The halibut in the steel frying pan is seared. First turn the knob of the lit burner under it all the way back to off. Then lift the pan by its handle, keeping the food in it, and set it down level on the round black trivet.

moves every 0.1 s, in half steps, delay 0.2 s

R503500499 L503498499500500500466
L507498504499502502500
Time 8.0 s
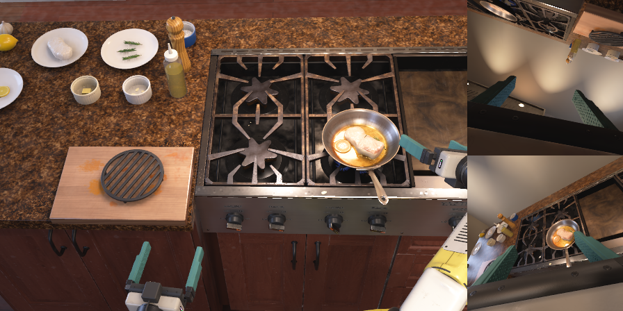C553 R586761452472550582593535510110e549730329 L448787408520507598402510520110e492720316

L512500511499504506460
L521500524498510513460
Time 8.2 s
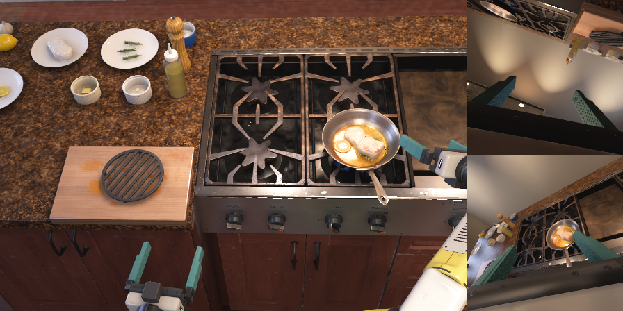C553 R586761452472550582593535510110e549730329 L448787408521507598403510520110e492720316

L533502537496516521460
L542506546494520524460
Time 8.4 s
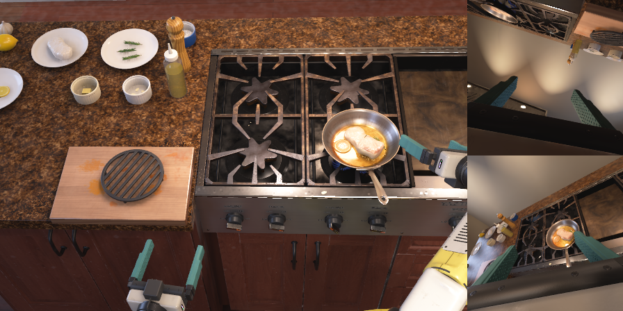C553 R586761452472550582593535510110e549730329 L449787409522508597403509521105e492720316

L545508548494522526475
L546510546493522528500
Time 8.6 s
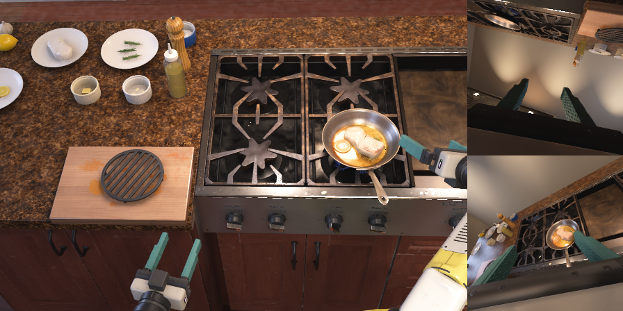C553 R586761452472550582593535510110e549730329 L453787414528512595404500529054e492720317

L545512543490522529500
L546516541491522527500
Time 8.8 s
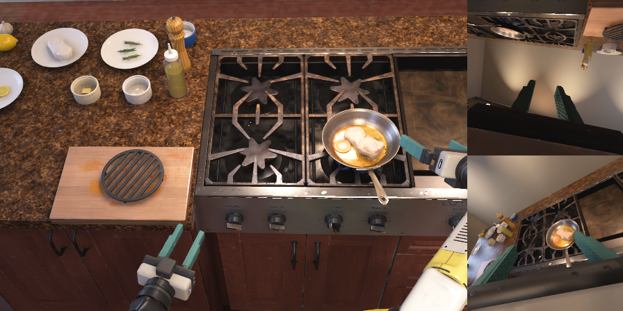C553 R586761452472550582593535510110e549730329 L457788419534516593407493535039e491721319

L545518539493522528500
L545518536492522529500
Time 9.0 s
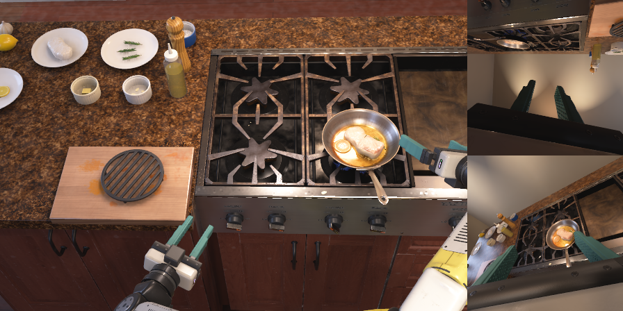C553 R586761452472550582593535510110e549730329 L463790425541525588413483545039e491720321

L545520534490522529500
L544524533491522527500
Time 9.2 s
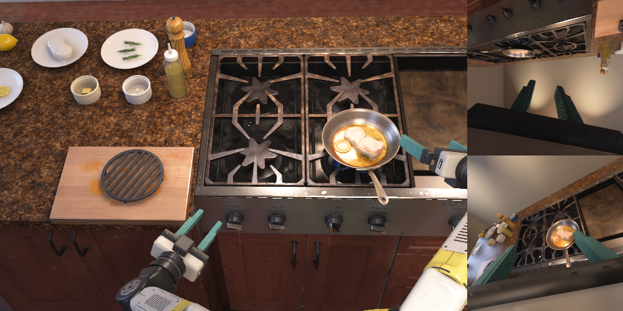C553 R586761452472550582593535510110e549730329 L468792429545532583419475553039e491721323

L544526533493522528500
L545528532494522530500
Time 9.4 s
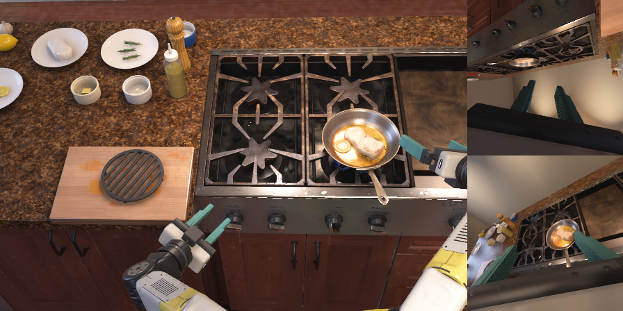C553 R586761452472550582593535510110e549730329 L473795433548540578427469561039e491721325

L545528530494522530500
L544530529494520529500
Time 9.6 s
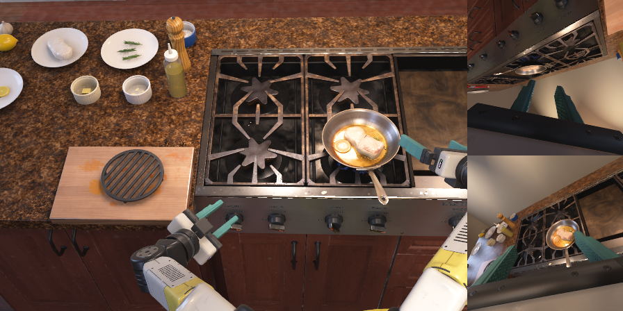C553 R586761452472550582593535510110e549730329 L476797436550545574434465566039e491721327

L542534528496520529500
L543536526498520530500
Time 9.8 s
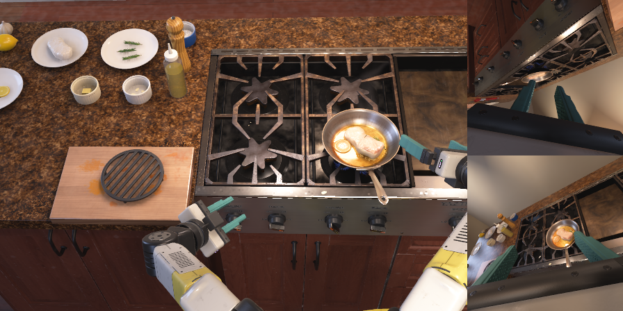C553 R586761452472550582593535510110e549730329 L482801440550554567447458574039e491721330

L543538526500520531500
L544540524500520531500
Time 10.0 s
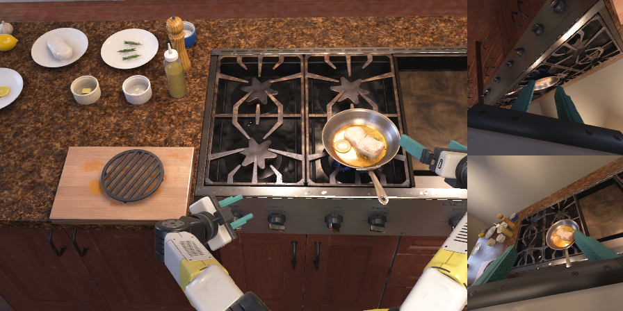C553 R586761452472550582593535510110e549730329 L485804443549559564455454577039e491722333

L545542525501520530500
L544542524504520531500
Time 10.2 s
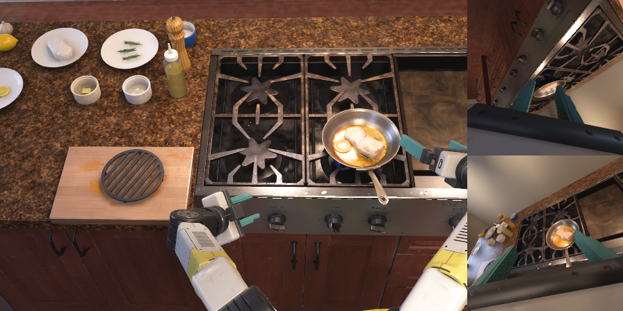C553 R586761452472550582593535510110e549730329 L491810446546566559470449581039e492722335

L542546524506520532500
L545548523509518531500
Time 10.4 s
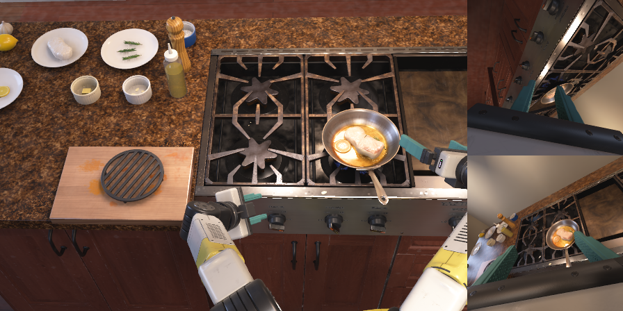C553 R586761452472550582593535510110e549730329 L496815450543571556482446582039e492722339

L545548523512518529500
L544550520513518527500
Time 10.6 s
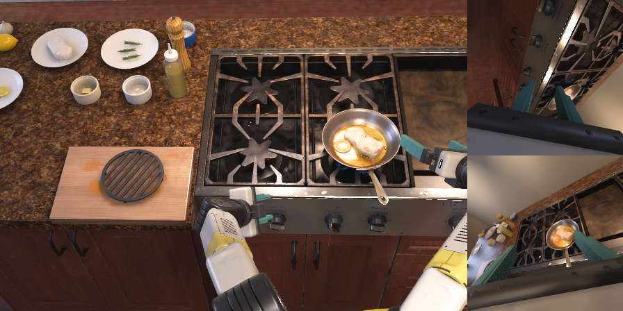C553 R586761452472550582593535510110e549730329 L500820452539574555496442581039e493723342

L542550519515518528500
L542552519518518527500
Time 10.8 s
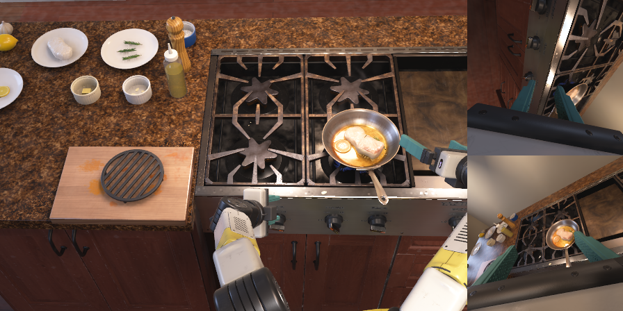C553 R586761452472550582593535510110e549730329 L505826455535575556508438578039e493724345

L540552518520518526500
L537554515521518524500
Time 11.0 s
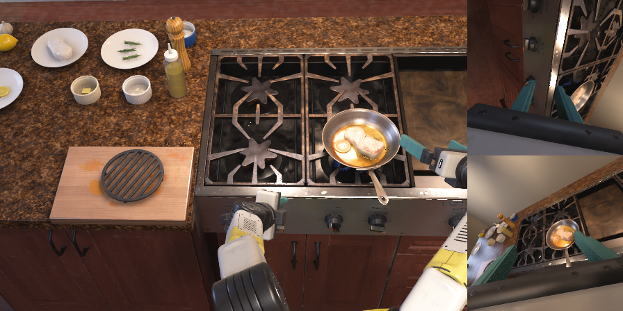C553 R586761452472550582593535510110e549730329 L510832457531575558520435573039e492725348

L537552512522516522500
L536548514525516522500
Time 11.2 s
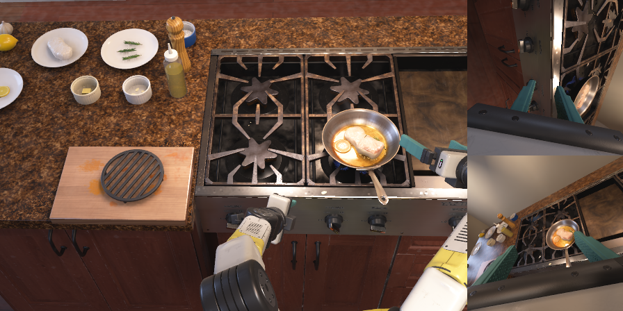C553 R586761452472550582593535510110e549730329 L513836459528574561529433568039e487728351

L536546514529516519500e394608536
L534544513529516517500e414610542
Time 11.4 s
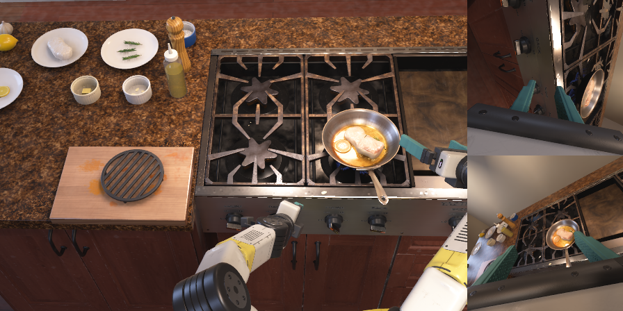C553 R586761452472550582593535510110e549730329 L518844461526570566541430558039e475736354

L535544511528518516500e429614542
L533546510528518516500
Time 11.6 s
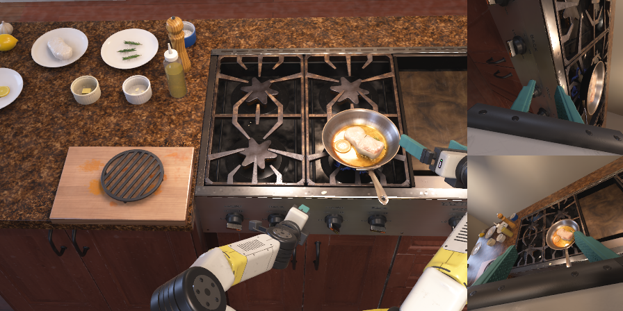C553 R586761452472550582593535510110e549730329 L522849462525565572550428548039e464748358

L531546509529516517500
L530542506530516515500
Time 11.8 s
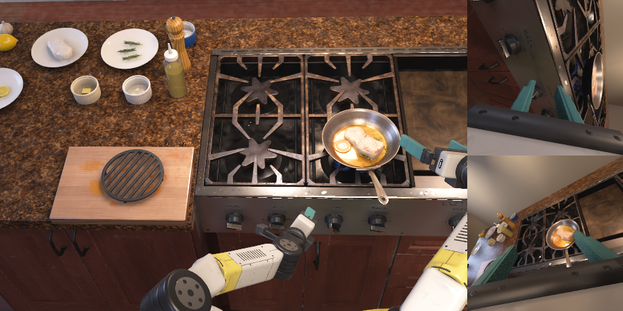C553 R586761452472550582593535510110e549730329 L526854464527559576558427536039e456760363

L531542505529518514500
L529542504529516514500
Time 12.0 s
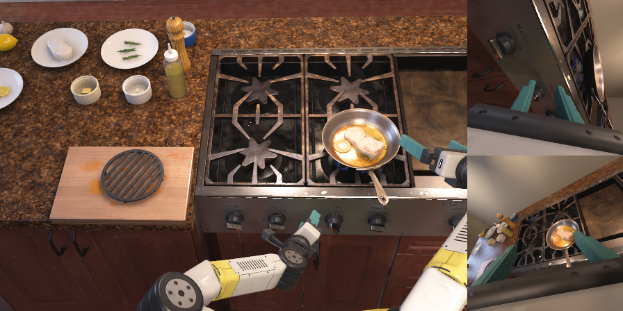C553 R586761452472550582593535510110e549730329 L529859465528552581564427524039e451772367

L528542503530516515500
L526538502529518514500
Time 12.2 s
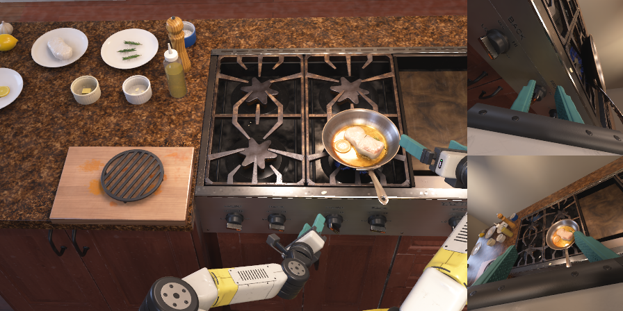C553 R586761452472550582593535510110e549730329 L531862466530546583568428515039e448783370

L524536501529516514500
L520530501523514512500
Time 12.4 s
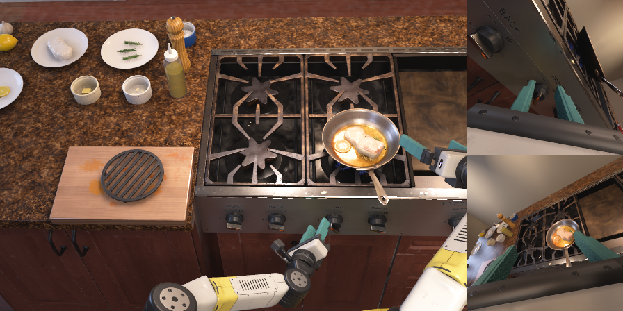C553 R586761452472550582593535510110e549730329 L534867466533538586573431503039e446795372

L515522501516510508500
L509512500509504505500
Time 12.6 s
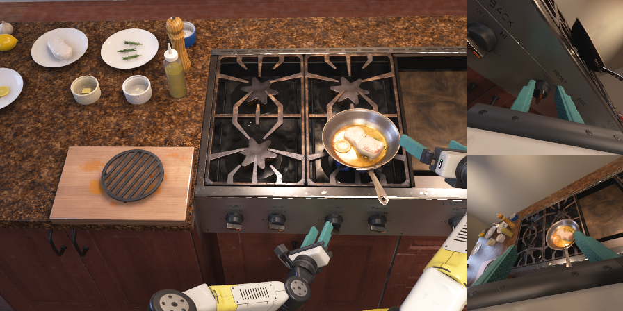C553 R586761452472550582593535510110e549730329 L537871466536531588576436491039e445805373

hold
hold
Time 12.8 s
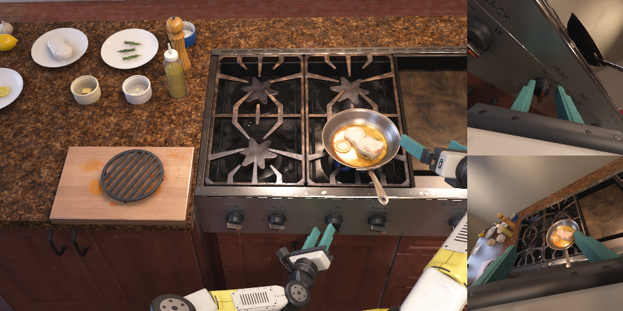C553 R586761452472550582593535510110e549730329 L539874467539526588578440483039e445811373

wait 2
L501498498
hold
